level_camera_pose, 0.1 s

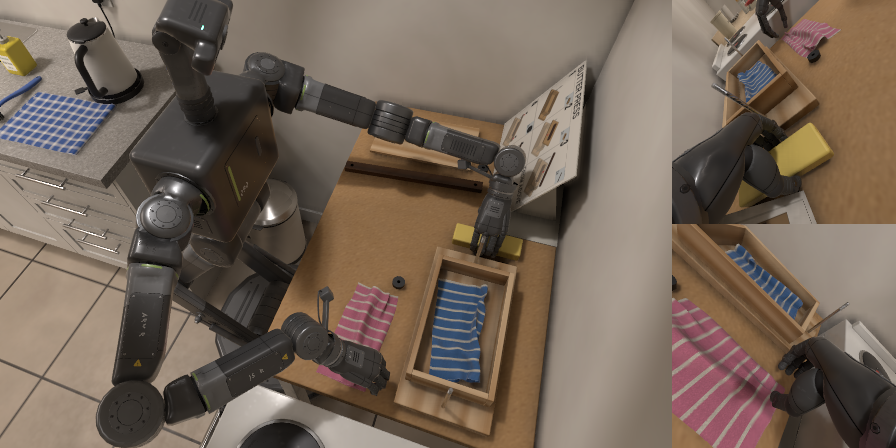R -5 1003 324, 0 100 0, 98 0 -19, 34, tips 15 22 124, 21 71 125, 4 71 126, -13 72 122, -28 74 109. L 304 1024 665, 0 100 0, 38 0 93, 51, tips 15 -10 124, 21 -75 125, 4 -75 125, -13 -75 121, -28 -88 110. Base. Camera 1045, -5 81 58, 100 6 0
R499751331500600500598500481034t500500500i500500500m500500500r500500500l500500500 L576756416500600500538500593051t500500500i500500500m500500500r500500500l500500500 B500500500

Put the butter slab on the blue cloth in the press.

L576756416500600500538500593036t500485499i500508499m500504500r500502500l500499500
